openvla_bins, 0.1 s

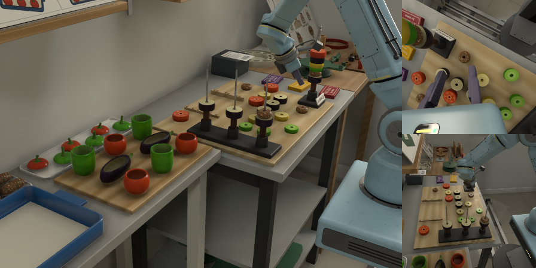R 305 -165 1473, 50 71 50, 15 50 -85, 44. Camera 636, 2 -90 -45

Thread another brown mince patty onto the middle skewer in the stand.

132 138 135 125 123 117 156
